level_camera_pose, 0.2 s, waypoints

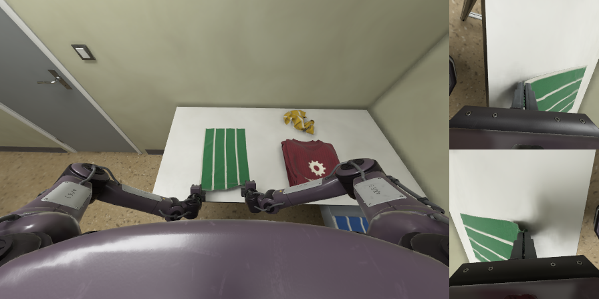R 126 812 275, 0 80 60, 0 60 -80, 2. L -137 811 254, 0 79 62, 0 -62 79, 2. Base. Head 0 57. Camera 1638, 0 84 54, 100 0 0
R532703319500580560500560420002 L466703314500579562500438579002 B500500500 E500500

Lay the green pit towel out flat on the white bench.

R532703319500586551500551414000 L466703314500579562500438579000
